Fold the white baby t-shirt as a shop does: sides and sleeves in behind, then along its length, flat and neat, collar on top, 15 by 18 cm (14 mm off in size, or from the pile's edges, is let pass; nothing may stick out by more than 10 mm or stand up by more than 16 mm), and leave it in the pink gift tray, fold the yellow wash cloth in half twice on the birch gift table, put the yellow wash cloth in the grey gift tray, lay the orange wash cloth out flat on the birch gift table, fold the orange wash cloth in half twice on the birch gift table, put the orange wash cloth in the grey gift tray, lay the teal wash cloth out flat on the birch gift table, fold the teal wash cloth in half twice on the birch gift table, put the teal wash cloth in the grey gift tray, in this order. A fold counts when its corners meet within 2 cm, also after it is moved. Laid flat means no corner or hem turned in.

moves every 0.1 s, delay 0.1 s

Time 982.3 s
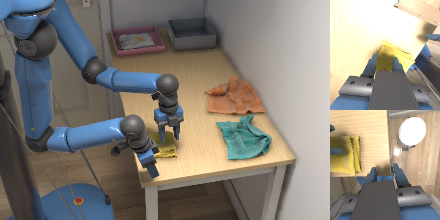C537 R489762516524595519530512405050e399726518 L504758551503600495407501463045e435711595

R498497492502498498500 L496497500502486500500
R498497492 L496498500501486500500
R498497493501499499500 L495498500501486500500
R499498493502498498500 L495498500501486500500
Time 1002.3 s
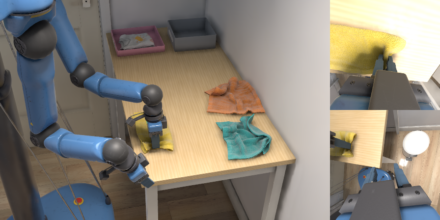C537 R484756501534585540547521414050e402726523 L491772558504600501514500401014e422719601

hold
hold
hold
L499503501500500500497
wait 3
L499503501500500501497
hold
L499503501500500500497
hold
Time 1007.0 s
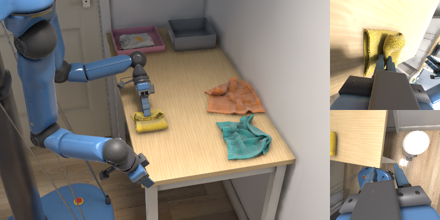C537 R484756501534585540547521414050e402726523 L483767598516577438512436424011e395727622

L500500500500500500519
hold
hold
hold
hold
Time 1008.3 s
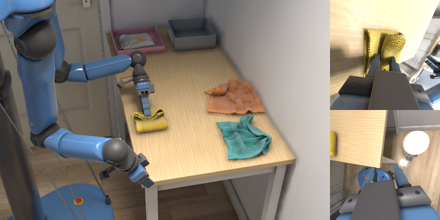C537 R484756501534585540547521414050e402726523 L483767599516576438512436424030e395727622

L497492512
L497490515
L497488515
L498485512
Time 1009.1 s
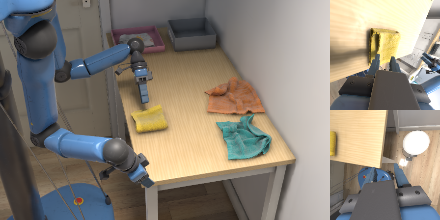C537 R484756501534585540547521414050e402726523 L481756607516577438512436424030e396727623

L500490499500501500500
hold
hold
L500500500
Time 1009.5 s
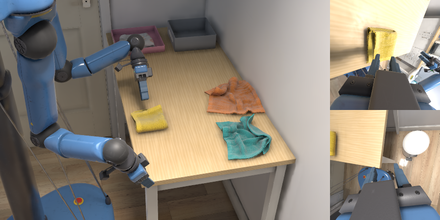C537 R484756501534585540547521414050e402726523 L481753607516577438512436424030e397727623

hold
L500500500500500500510
L500501500502501500500
L499502500504503500500
L497504499507505500500
L496506499509506500500
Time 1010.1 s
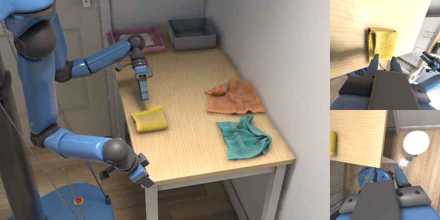C537 R484756501534585540547521414050e402726523 L481753607514578439510438422040e397727623

L496506499510507500500
L496506499511507500500
L496507499511508499500
L495508499511508499500
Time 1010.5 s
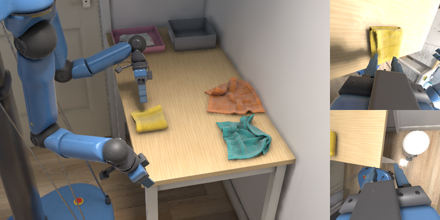C537 R484756501534585540547521414050e402726523 L479756606509587451502450413040e398727623

L495508499512508500500
L495507498512508500500
L496507498511508500500
L496507499511508500500
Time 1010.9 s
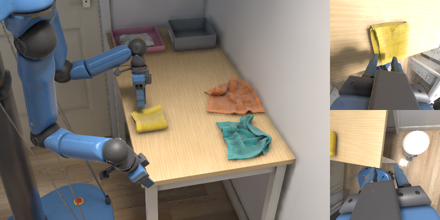C537 R484756501534585540547521414050e402726523 L477759606505594466490467406040e398727622

L496506499510507500500
L496506499509506500500
L497505500507505500500
L498503500505504500500
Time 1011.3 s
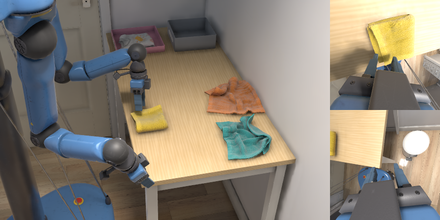C537 R484756501534585540547521414050e402726523 L475762605502598480480481404040e398727621

L499501500503502500500
hold
hold
L500502500
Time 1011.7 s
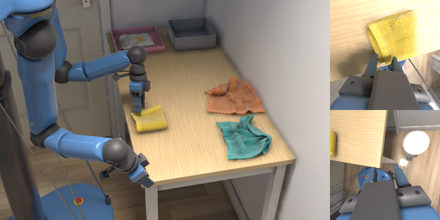C537 R484756501534585540547521414050e402726523 L475763605501599486476486404040e398727621

L500505500
L500507500
L500509500
L500510500
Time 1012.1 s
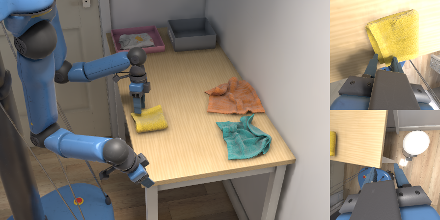C537 R484756501534585540547521414050e402726523 L475765605501599485476486404040e397727621

L500510500
L500507500
L500505500
L500503500
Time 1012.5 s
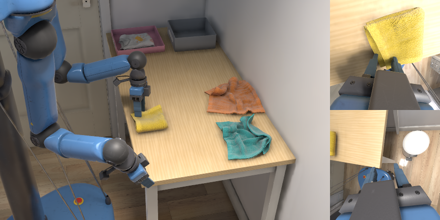C537 R484756501534585540547521414050e402726523 L475769605501599485476486404040e396727621

hold
hold
L500500500500500500497
hold
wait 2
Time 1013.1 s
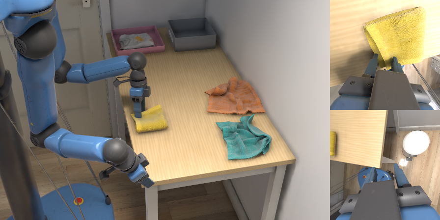C537 R484756501534585540547521414050e402726523 L475770605501599485476486404040e396727621

L500500500500500500497
hold
L500500500500500500497
hold
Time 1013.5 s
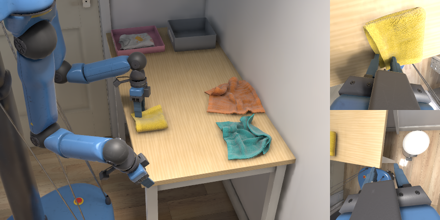C537 R484756501534585540547521414050e402726523 L475770605501599485476486404034e396727621

L500500500500500499497
hold
L499500500500500500497
hold
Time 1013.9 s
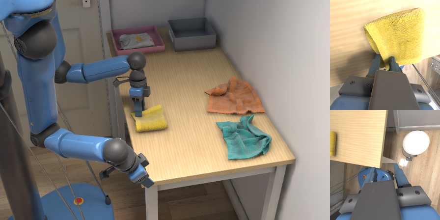C537 R484756501534585540547521414050e402726523 L475770605502599485476486404029e396727621

hold
hold
L500496500
L500492501
L500491501501498500500
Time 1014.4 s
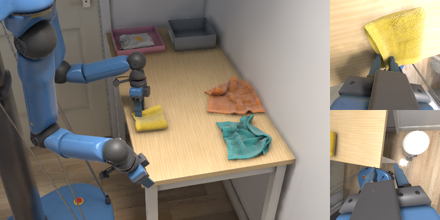C537 R484756501534585540547521414050e402726523 L475769605502599485476486404026e396727621

L500492500502495500500
L501494500504491499500
L502496500505487499500
L503498500505486499500
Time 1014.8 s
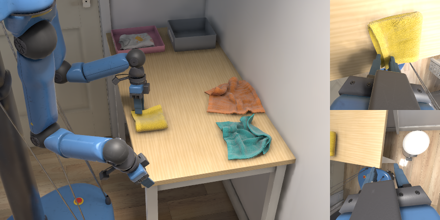C537 R484756501534585540547521414050e402726523 L475766605504599489484489402026e396727621

L504498501505486499500
L505498501504487499500
L505499501504489500500
L504500501503491500500
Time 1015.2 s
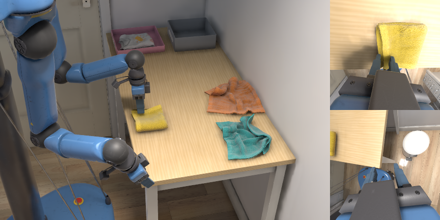C537 R484756501534585540547521414050e402726523 L477765606507600498507497400026e397727620

L502500500502494500500
L501500500
L500500500501499500500
hold
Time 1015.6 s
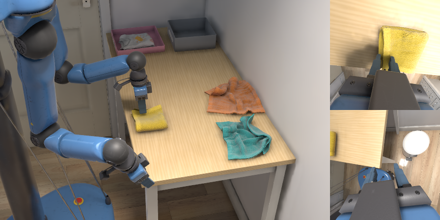C537 R484756501534585540547521414050e402726523 L478765606506600501514500401026e398727620

hold
L500499501500500500518
hold
L500498502
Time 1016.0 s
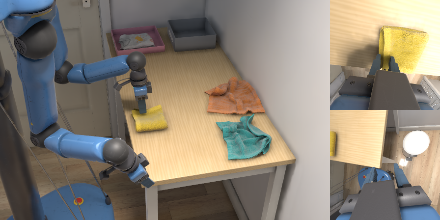C537 R484756501534585540547521414050e402726523 L478765606507600502515501401026e398727620

L499497503
L499498503
L499499502
L500499501
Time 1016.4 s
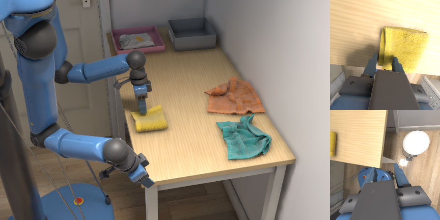C537 R484756501534585540547521414050e402726523 L478764607507600502515501401044e398727620

hold
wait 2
L498502498500500500497
L497504496
L497508496
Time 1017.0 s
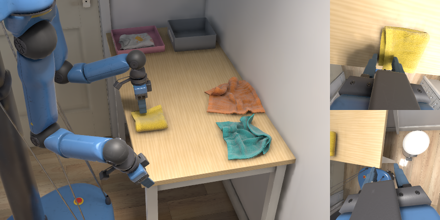C537 R484756501534585540547521414050e402726523 L477765607506600502515501401044e397727620

L498510497
L498510498
L499507499
L500504500
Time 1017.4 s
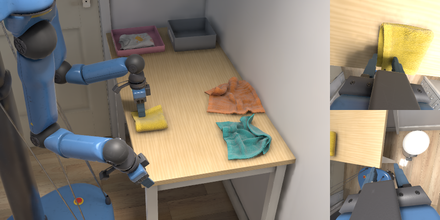C537 R484756501534585540547521414050e402726523 L476769605506600502515501401044e396727620

L500501500500500500497
L500500500500500500497
hold
hold
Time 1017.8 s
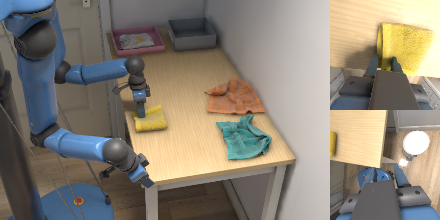C537 R484756501534585540547521414050e402726523 L476769605507600502515501401038e396727620

hold
L500500499500500500497
L501500498500500500508
L501500497500500500497
L501500497
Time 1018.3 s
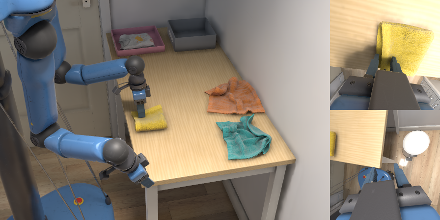C537 R484756501534585540547521414050e402726523 L477769605507600502515501401035e396727620

L501500497
L501500497500500500508
L500500497500500500497
L500500497
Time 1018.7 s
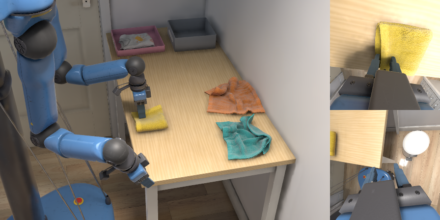C537 R484756501534585540547521414050e402726523 L477769604506600502515501401032e397727620

L501500496
L501500497
L500500498
L500500499500500500497
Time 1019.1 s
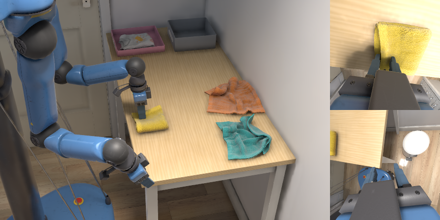C537 R484756501534585540547521414050e402726523 L477769602506600502515501401030e397727620

hold
L500500500500500500497
hold
L500500501500500500497
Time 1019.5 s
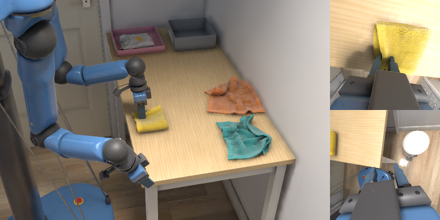C537 R484756501534585540547521414050e402726523 L477769602506600502515501401024e397727620

hold
L500500500500500500497
hold
L500500500500501500497
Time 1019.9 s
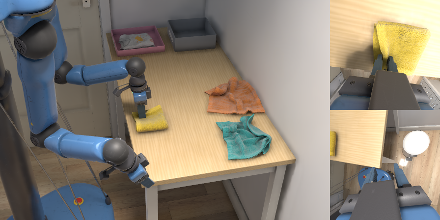C537 R484756501534585540547521414050e402726523 L477769602506600502515501401019e397727620

hold
L499500500500500500497
hold
L500500500500500500497
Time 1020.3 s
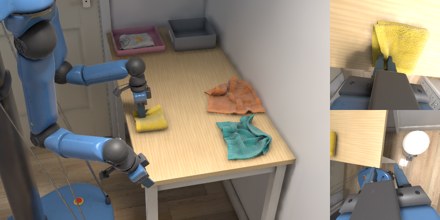C537 R484756501534585540547521414050e402726523 L477769602507600501514500401013e397727620

hold
L500500500500500500497
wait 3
L500499501
L500498501
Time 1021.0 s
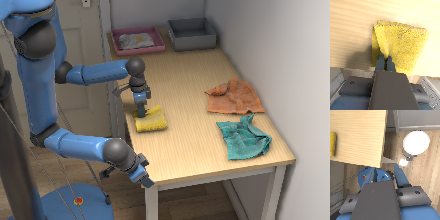C537 R484756501534585540547521414050e402726523 L477769602507600501514500401011e397727620

L501497501
L501497501
L501498502
L502500503
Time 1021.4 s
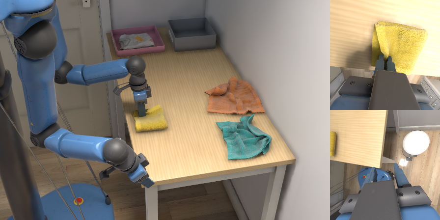C537 R484756501534585540547521414050e402726523 L477768602506600501514500401011e398727620

L503500504
L503500505
L503500506
L503499505
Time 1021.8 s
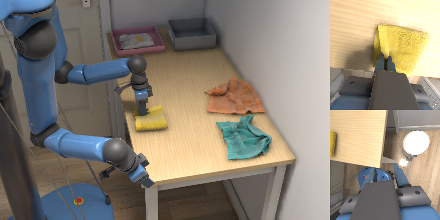C537 R484756501534585540547521414050e402726523 L479768605506600501514500401011e399727620

L502499503
L501500502
L501500501
hold
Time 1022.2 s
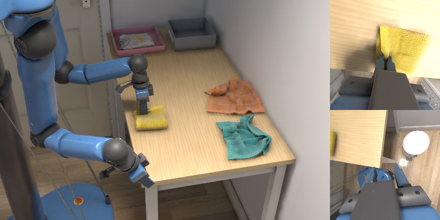C537 R484756501534585540547521414050e402726523 L479768606506600501514500401011e399727620

hold
L500501500
hold
L500501501
L500501501
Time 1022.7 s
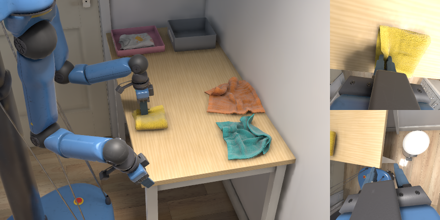C537 R484756501534585540547521414050e402726523 L480768606507600501514500401011e399727620

hold
L500501500
hold
hold
L500499502500500500523
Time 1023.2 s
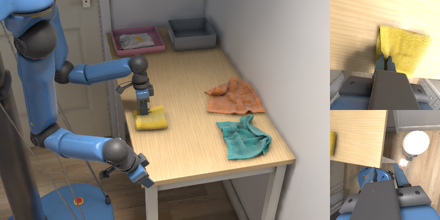C537 R484756501534585540547521414050e402726523 L480769606506600501514500401011e399727620

L499499503
L499499505
L499499506
L498497507
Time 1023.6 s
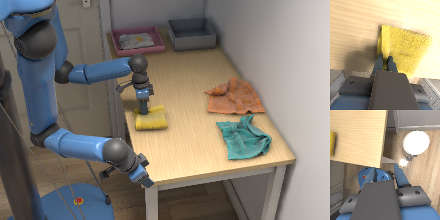C537 R484756501534585540547521414050e402726523 L479769608506600501514500401031e399727620

L498495507
L499494506
L499493505
L499492503
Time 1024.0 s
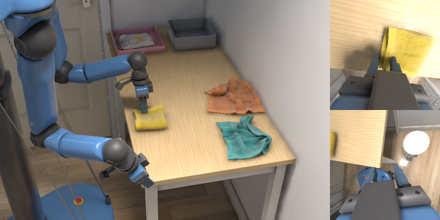C537 R484756501534585540547521414050e402726523 L479766610506600501514500401034e398727620

L500491501
L500491500
L500490500
L500490500
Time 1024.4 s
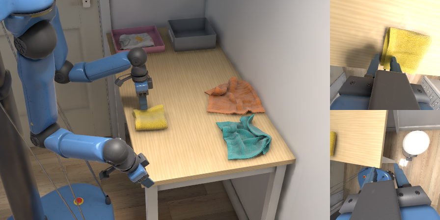C537 R484756501534585540547521414050e402726523 L479763611507600501514500401034e399727620

L500492500
L500494500
L500495500
L500497500
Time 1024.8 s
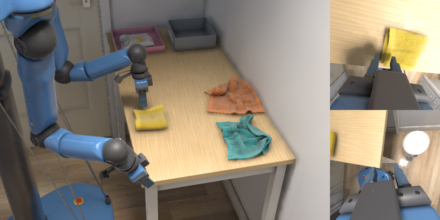C537 R484756501534585540547521414050e402726523 L479760611506600501514500401034e400727620

hold
hold
L505501496500499498500
L510503492501498496500
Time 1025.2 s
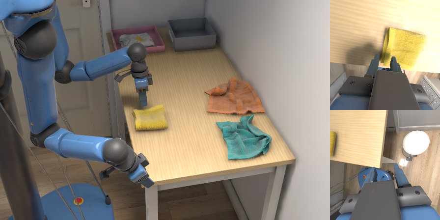C537 R484756501534585540547521414050e402726523 L479759611507600501514500401034e400727620

L513507489501497493500
L513510489501497492500
L509514492501498494500
L505516495501498496500
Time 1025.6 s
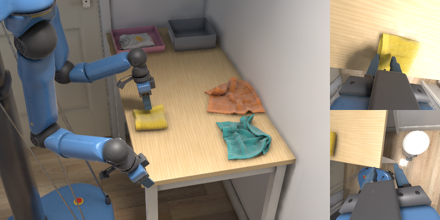C537 R484756501534585540547521414050e402726523 L484762607515599503518500402034e400727620

L502516498500499498500
L500513500
L498507500
L496502499
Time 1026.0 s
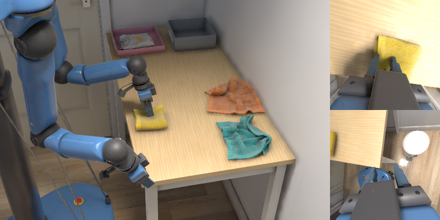C537 R484756501534585540547521414050e402726523 L485769605519598504519500402034e398727620

L493500499
L491500498
L489500498
L488501498
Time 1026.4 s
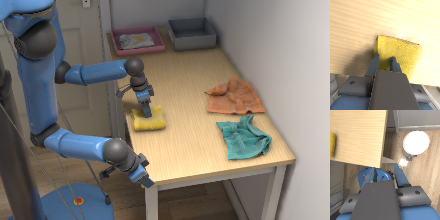C537 R484756501534585540547521414050e402726523 L483769605519598504519500402034e395727621

L488500498
L489500497
L488501497
L489500498
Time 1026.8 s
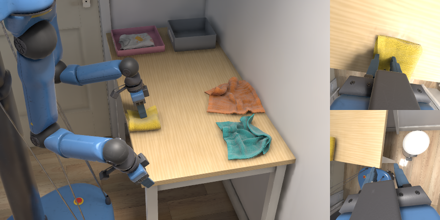C537 R484756501534585540547521414050e402726523 L477769604519598504519500402034e391727622

L488500498
L488500497
L489500498
L491500498
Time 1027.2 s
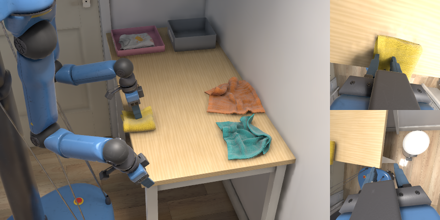C537 R484756501534585540547521414050e402726523 L472769603519598504519500402034e386727623

L493500498
L495500499
L497498500
L499494500
